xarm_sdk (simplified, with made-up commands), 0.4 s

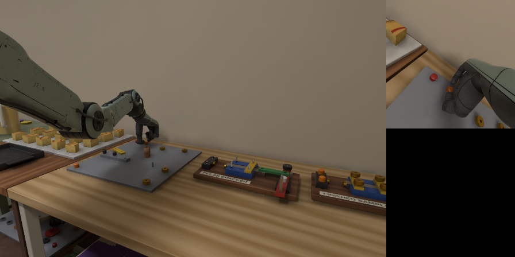R 848 246 17, 0 0 -100, 100 -1 0, 14, tips 23 33 129, 23 80 131, 8 53 89, -13 48 79. Base. Camera -17 -432 362, 87 43 -24, 44 -90 0
arm.set_servo_cartesian([847.8, 245.9, 17.0, 179.9, 0.0, 89.3])
arm.set_gripper_position(102)
arm.move_thumb(22.6, 33.2, 129.1)
arm.move_index(23.0, 79.8, 130.8)
arm.move_middle(8.0, 52.5, 89.4)
arm.move_ring(-13.4, 48.4, 79.2)
base.move(0.0, 0.0, 0.0)

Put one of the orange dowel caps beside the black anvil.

arm.set_servo_cartesian([847.6, 245.6, 8.2, 179.9, 0.0, 89.3])
arm.set_gripper_position(104)
arm.move_middle(8.0, 52.6, 89.0)
arm.move_ring(-13.5, 48.5, 78.8)
